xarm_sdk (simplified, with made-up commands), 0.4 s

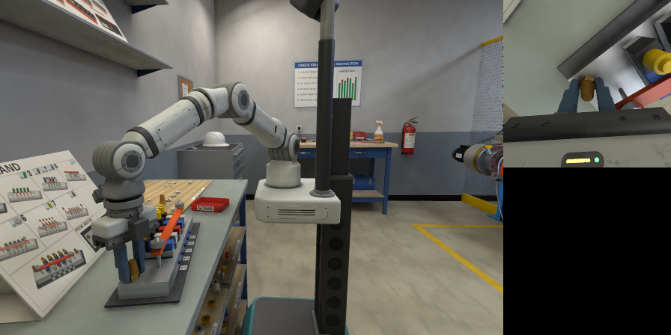R 376 642 56, 0 0 -100, -39 -92 0, 25. Base. Camera 89 1102 347, 9 -98 -18, -100 -9 -2
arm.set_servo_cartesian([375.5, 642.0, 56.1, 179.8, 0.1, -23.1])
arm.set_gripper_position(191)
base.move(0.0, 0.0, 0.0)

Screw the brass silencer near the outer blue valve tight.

arm.set_servo_cartesian([374.9, 642.4, 55.9, 180.2, 0.2, -24.7])
arm.set_gripper_position(305)
base.move(-0.1, 0.0, 0.0)
